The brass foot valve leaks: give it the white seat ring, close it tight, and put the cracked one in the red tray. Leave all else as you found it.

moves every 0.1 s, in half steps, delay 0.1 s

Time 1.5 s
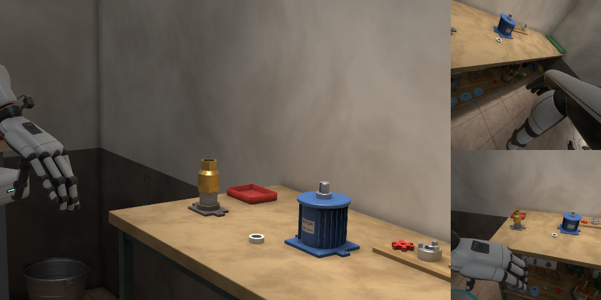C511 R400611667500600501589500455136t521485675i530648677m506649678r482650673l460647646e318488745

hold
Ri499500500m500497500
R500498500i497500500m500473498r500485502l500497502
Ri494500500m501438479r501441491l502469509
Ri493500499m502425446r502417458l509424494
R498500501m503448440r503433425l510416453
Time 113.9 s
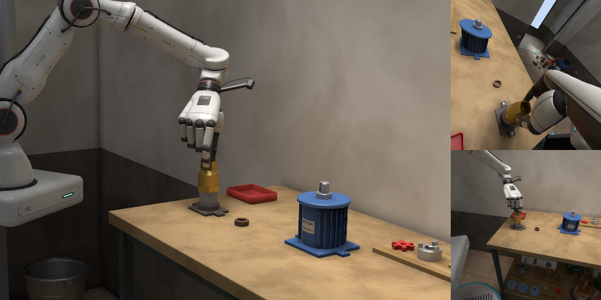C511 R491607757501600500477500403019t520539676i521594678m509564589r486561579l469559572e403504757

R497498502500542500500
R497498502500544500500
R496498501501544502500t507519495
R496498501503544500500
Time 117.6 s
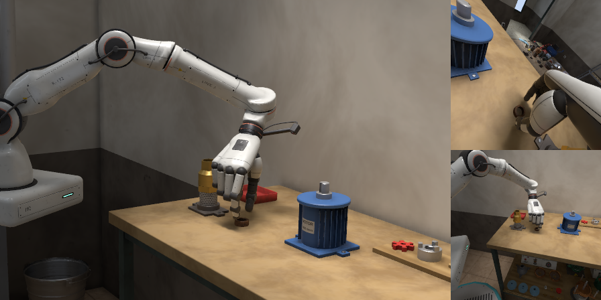C511 R514632725500600500452500412031t521531676i522603678m509562605r486557594l469556584e430529746

hold
hold
R494512499
R492524499t500502500i499498500
R493528500t500504500i499496500
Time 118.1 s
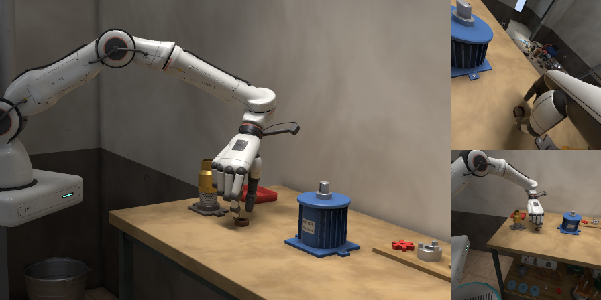C511 R514633725500600500452500412031t521531676i522603678m509562605r486557594l469556584e430529746

R497518500t500504500i500495500
R497510500t500504500i500495500
Rt500504500i500495500
Ri500495500
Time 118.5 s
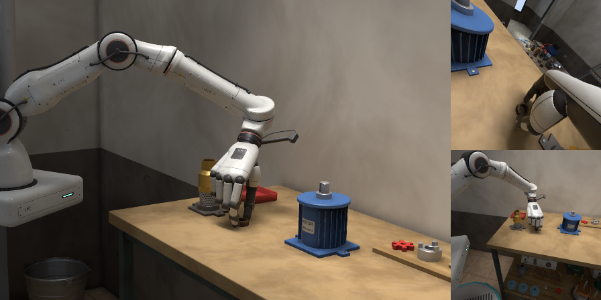C511 R514638725500600500452500412024t521535676i521598678m509562605r486557594l469556584e431531747

Rt500503500i500495500
Rt500504500i500495500
Rt500499500i500499500
Rt500504499i500495499m499500499r500500499l501500499
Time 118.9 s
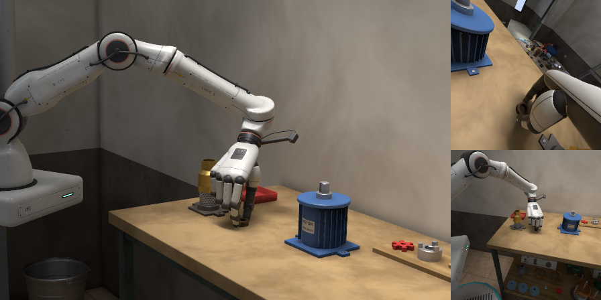C511 R514638725500600500452500412019t521537677i521593678m509562605r486557594l469556584e431531747

Rt501508498i501491497m500499495r500500496l501500496
Rt501511497i501489497
Rm500500495r500500496l501501496
R497494500t501512498m500500495r500500496l501501497
R497478500500498500500i502490498r500500496l501501497
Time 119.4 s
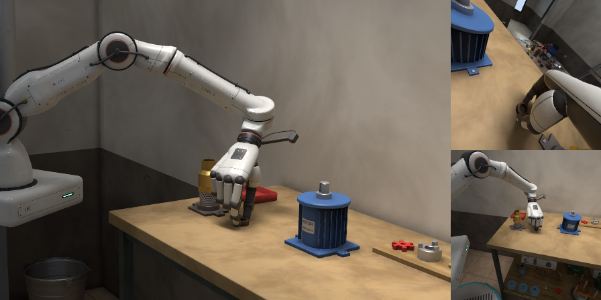C511 R514638725500600500452500412017t521539676i521592678m509562599r486557589l470557579e431531747

R498458504500492500500m500500496r500501496l500501497
R499442516500480500500m500500496r500501496l500501497
R502436533500466500500t500510498i501488497m500500496r500501496l500501497
R507444559500454500500m500500496r499501496l500501497
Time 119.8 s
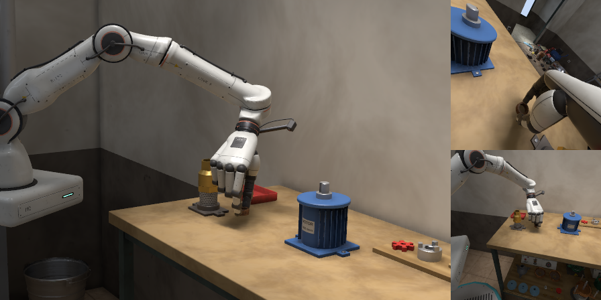C511 R514629727500600500462500407016t522540677i522593678m509562594r486558584l470558575e428526747

R509462579500450500500
R510480593499448498500t501511497m500502498r499502498l500501498
R512492600499448498500
R511500602500448500500
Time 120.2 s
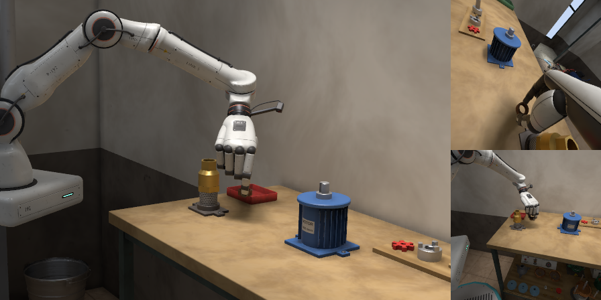C511 R516622742500600500494500400017t521539677i521592678m510562590r486559580l469559573e420517754

R513502601500446500500i502489497m500501499r500502499
R512502600502446499500
R513502601503448498500
R511504602503448498500
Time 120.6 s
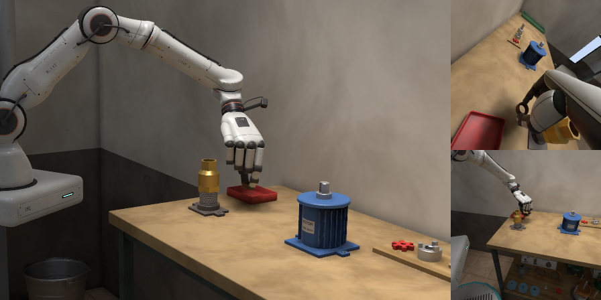C511 R519623767499600499538500408018t521539676i522592678m510564589r486561579l469560572e415515761

R512504600502448499500
R511506588502450499500
R509510575503456498500
R505514553503470498500
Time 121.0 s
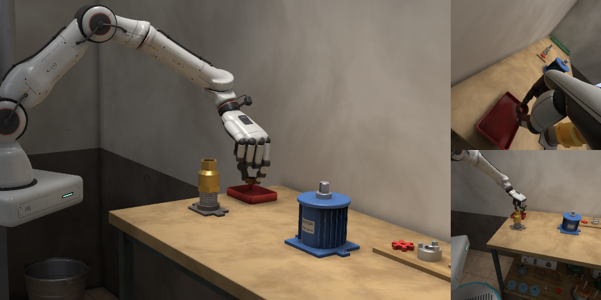C511 R522625787499600499570500429018t521539676i522592678m510564589r486561579l469560572e412514766

R502516528503484498500
R501512512
hold
hold
